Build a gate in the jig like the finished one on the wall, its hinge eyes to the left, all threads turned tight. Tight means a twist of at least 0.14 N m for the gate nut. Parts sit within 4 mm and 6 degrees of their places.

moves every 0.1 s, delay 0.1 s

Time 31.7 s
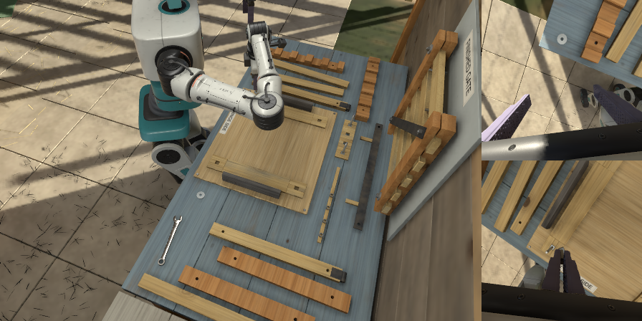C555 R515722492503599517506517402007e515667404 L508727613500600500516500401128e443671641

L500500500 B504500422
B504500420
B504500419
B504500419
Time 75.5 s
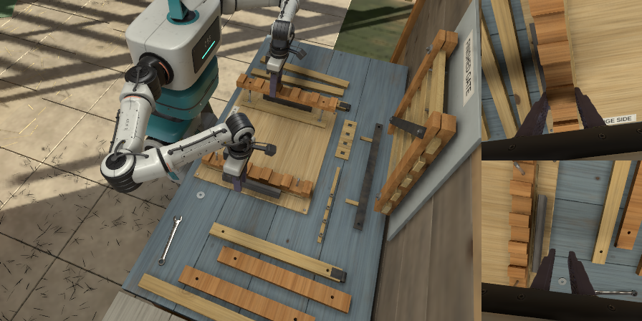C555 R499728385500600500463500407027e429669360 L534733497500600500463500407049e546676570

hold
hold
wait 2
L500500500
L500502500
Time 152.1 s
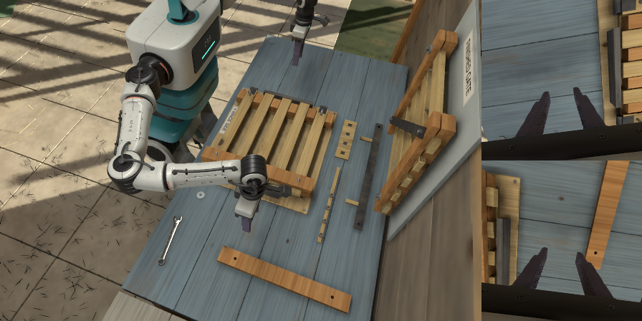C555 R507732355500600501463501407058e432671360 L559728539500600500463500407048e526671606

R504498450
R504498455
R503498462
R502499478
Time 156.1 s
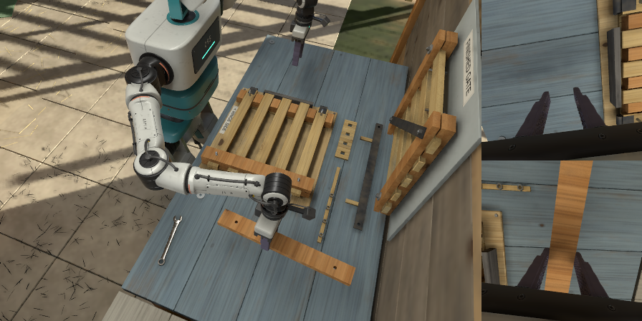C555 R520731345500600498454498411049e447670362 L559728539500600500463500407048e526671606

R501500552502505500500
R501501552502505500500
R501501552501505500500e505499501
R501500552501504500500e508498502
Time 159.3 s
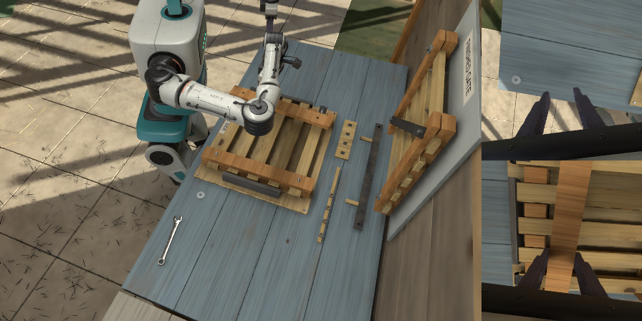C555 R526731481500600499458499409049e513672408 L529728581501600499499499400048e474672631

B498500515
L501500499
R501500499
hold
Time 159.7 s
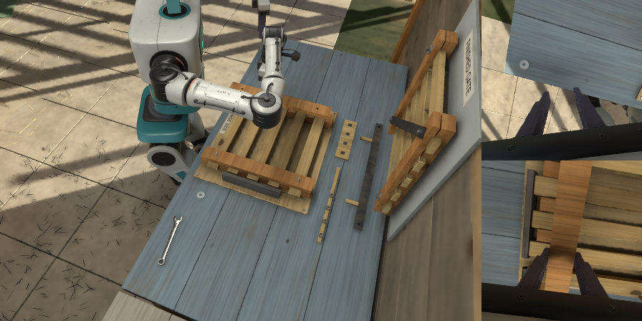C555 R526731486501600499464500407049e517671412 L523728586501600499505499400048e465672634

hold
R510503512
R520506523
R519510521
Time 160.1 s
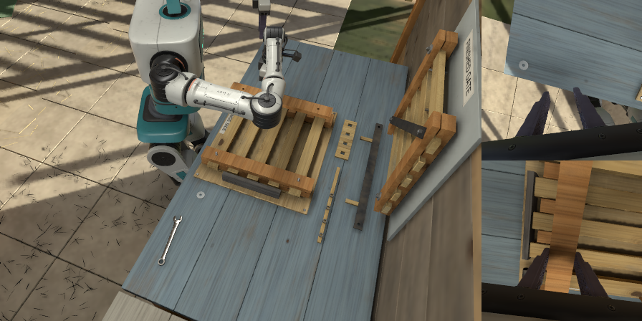C555 R528731488501600500464500407049e518672414 L523728586500600500505500400048e466672633

R512511513
R505506506
hold
hold
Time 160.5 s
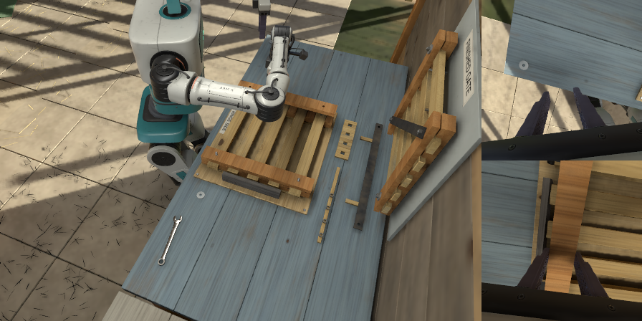C555 R534735494501600499463500407049e520674421 L524728586500600500505500400048e466672633

R500500500
hold
hold
R500501500
R500503500
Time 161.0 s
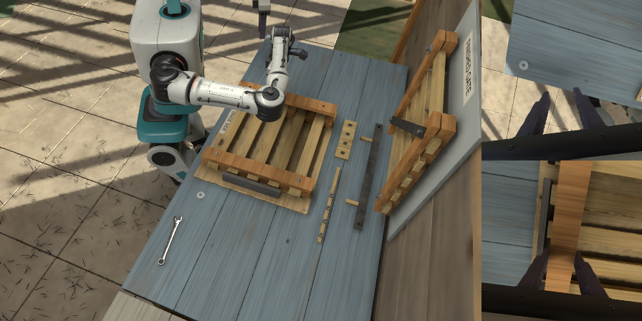C555 R534735495501600500463500407049e520674421 L524728586500600500505500400048e466672633

R500505500
R500505500
R500505500
R500505500
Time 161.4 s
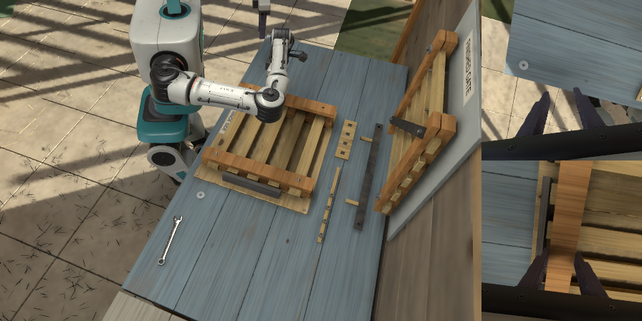C555 R534738495501600499464500407049e520675421 L524728586500600500505500400048e466672633

R500505500
R500503500
R500501501
R500501501
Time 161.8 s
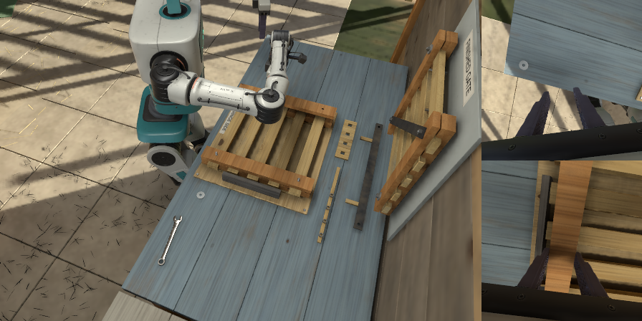C555 R534740495501600499463500407049e520676421 L523728586500600500505500400048e466672633

R499501501
R498501500
R499501498
R500502498
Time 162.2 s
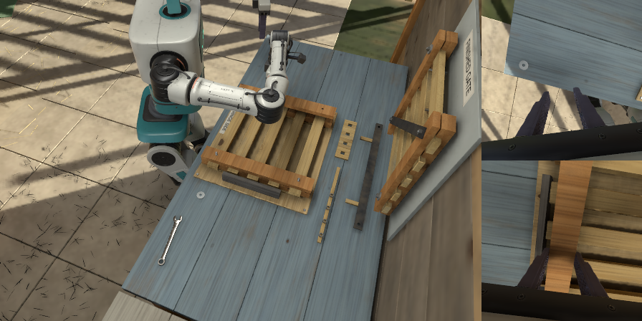C555 R534740495502600499463500407049e520676421 L523728586500600500505500400048e466672633

hold
R500502500
R500502502
R500503501
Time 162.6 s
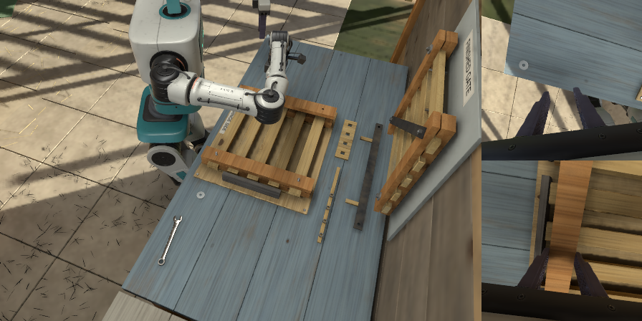C555 R534740494503600499464500407049e520676421 L523728586500600500505500400048e466672633

R499504500
R499506500
R499507500
R499507500
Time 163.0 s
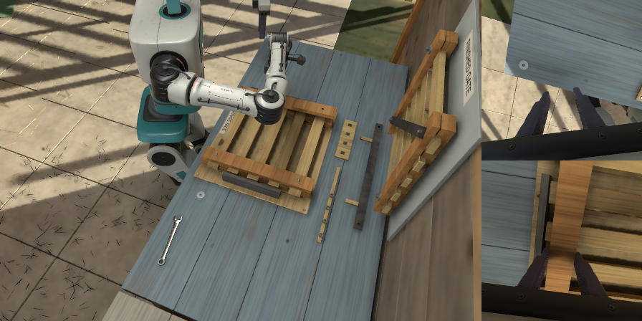C555 R534742495503600499463500407049e520677421 L523728586500600500505500400048e466672633

R500500500500500500500
R500500500501500501500
hold
hold
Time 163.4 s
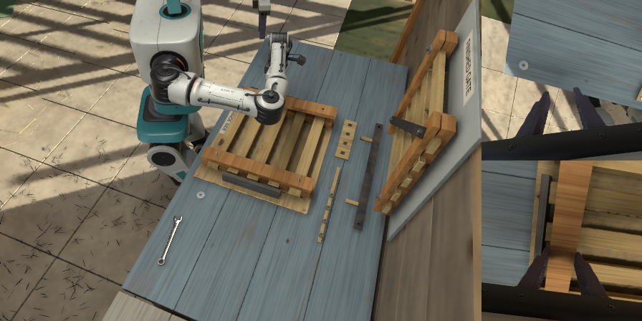C555 R534742495503600499463500407049e520677421 L524728586500600500505500400048e466672633

hold
hold
R500500500500500502500
R499500499501500503500
R498501499501500504500
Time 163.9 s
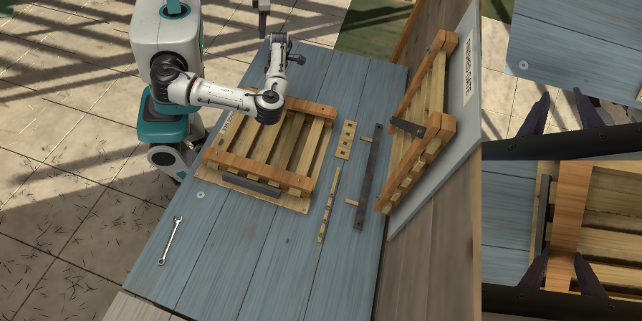C555 R534742495503600499463500407049e520677421 L523728586500600500505500400048e466672633

R498502499501500505500
R501502500
hold
R500499501
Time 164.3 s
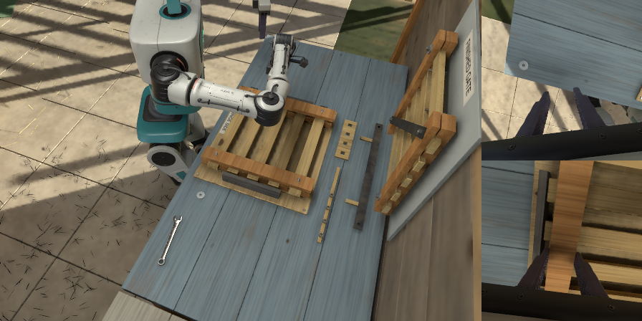C555 R534742494497600500463499407049e520678421 L524728586500600500505500400048e466672633

R500499502
R500499502500500499500
R499499500
R498500499
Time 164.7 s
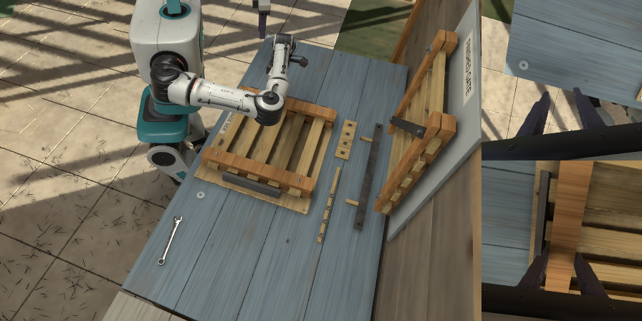C555 R534742495498600500463499407049e520678421 L524728586500600500505500400048e466672633

R499500498
R500500498
R501500499
R502500499
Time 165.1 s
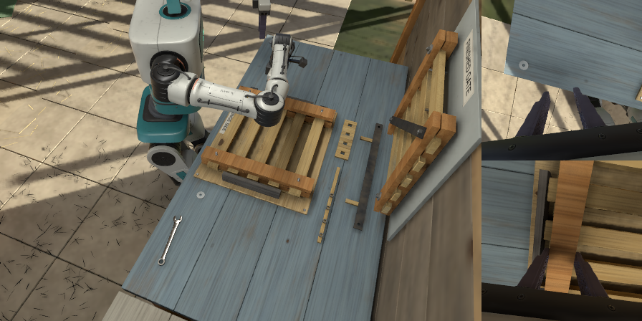C555 R533742494498600500463500407049e520678420 L524728586500600500505500400048e466672633

R502499500
R501499502
R500500503
R499500502
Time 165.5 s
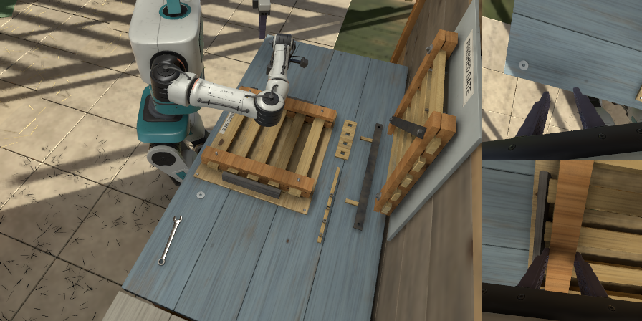C555 R534742494498600500463500407049e520678421 L524728586500600500505500400048e466672633

R498500500
R497499499
R499500499
R501501499
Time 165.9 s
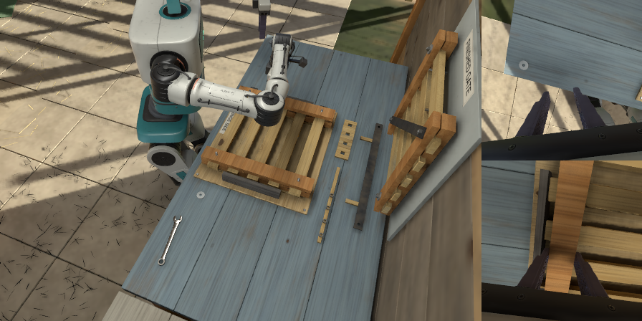C555 R533742495498600500463500407049e520678421 L524728586500600500505500400048e466672633

R501502499
R501504500
R500504500
hold
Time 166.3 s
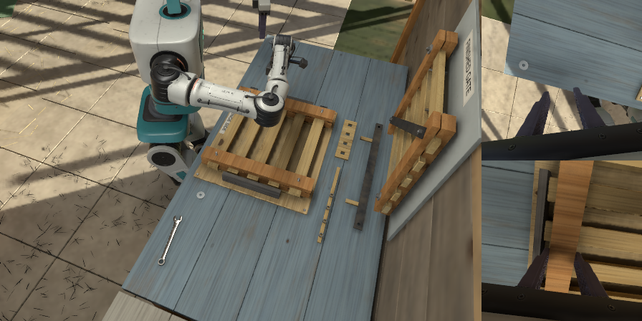C555 R534743494498600501464500407049e520679421 L524728586500600500505500400048e466672633

hold
R500500500500500500500
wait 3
R500500500500500500510
R500500500500500500509
hold
hold
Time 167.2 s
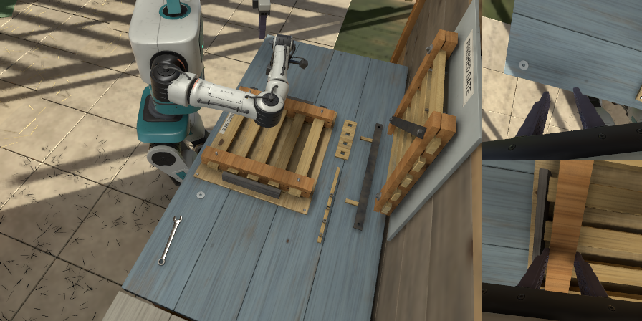C555 R534743494497600501464500407049e519679420 L523728586500600500505500400048e466672633

hold
hold
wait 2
R501492500499500499500 L506501511500499500492
R501483497 L513503523500498500500
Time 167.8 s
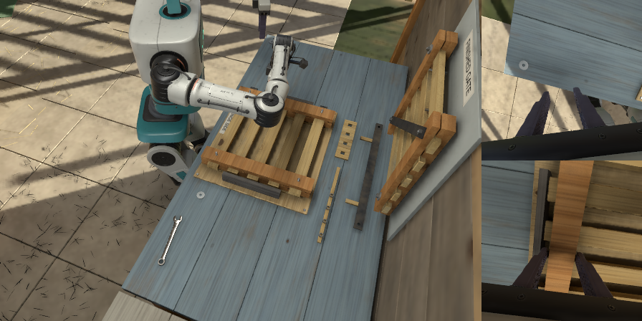C555 R534743494497600501464500407058e519679420 L524728586500600500505500400048e466672633

R499479484500498500500 L518504531500497500500
R498480469500496500500 L519504534500496500500
R499486457500494500500 L520504535501495500500
R498492452500492501500 L520504535501495499500
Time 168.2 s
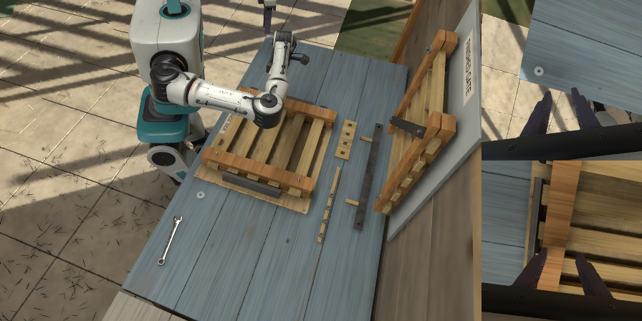C555 R533735487499600500466500406058e518675414 L531729599500600499509499400040e465672634

R498495450500491501500 L518504531501496499500
R498496449500490500500e474497458 L515503525
R497496449500490500500e471496460 L509501514
R498496450499491501500e470497463
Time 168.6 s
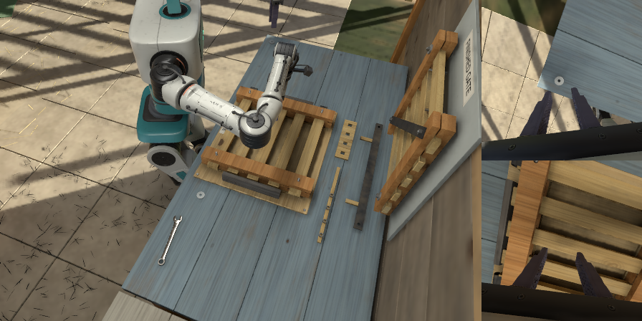C555 R533732465499600501480501402058e508674395 L538731612500600500515500401040e467673633

R498496450499491501500e469495467
R498495450500491500500e465496468 L500500500
R498495449500491500500
R498495450499491500500
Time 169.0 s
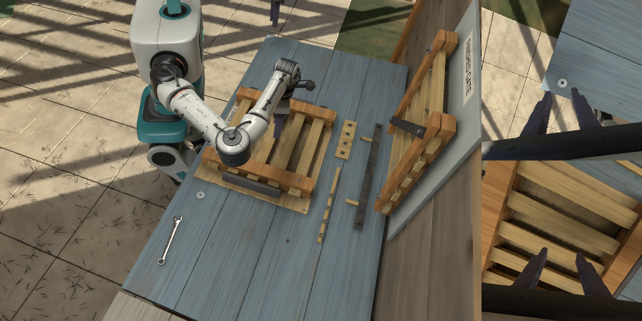C555 R532730443498600501494501400058e493672379 L539731613500600500515500401040e467673633

R498496455499493500500 L500500500
R498497462499496501500
R499498478
R500500493
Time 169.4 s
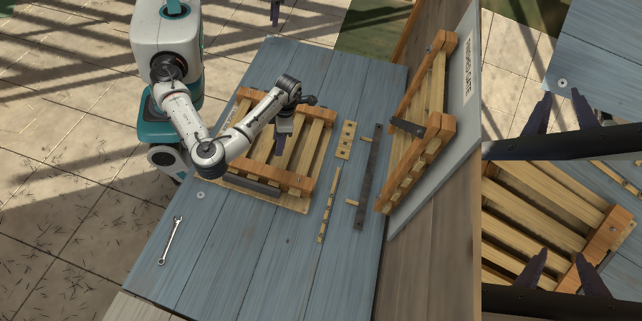C555 R531728424498600501504501400058e479672370 L539731613501600500515500401040e467673633

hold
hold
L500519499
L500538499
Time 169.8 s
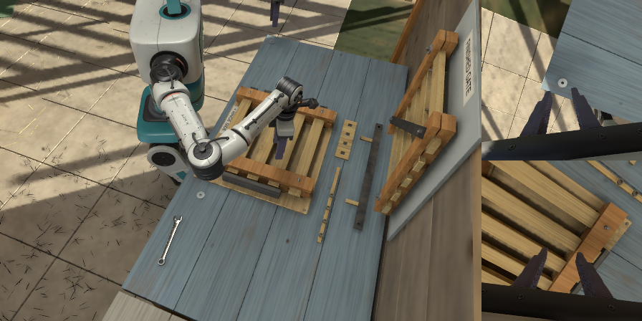C555 R531728421497600500504500400058e478672370 L539731613501600500515500401040e467673633

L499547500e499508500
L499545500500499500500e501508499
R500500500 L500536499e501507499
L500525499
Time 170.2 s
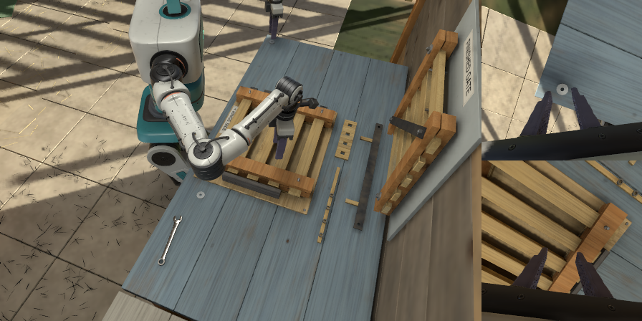C555 R531728421498600500504500400058e478672370 L539750613500600500515500401040e467677633

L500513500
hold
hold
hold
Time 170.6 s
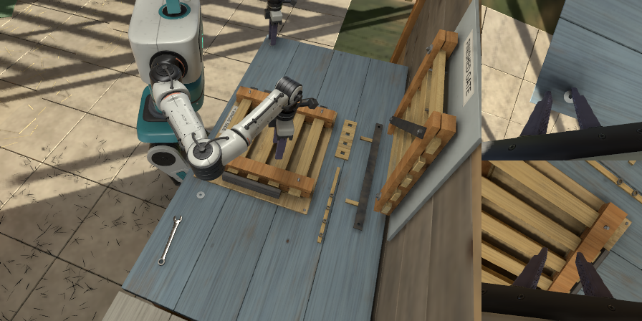C555 R531728421498600500504500400058e478672370 L539756613500600500515500401040e467678633

L500493500
L500480500
L500464498500500500500
L498456494
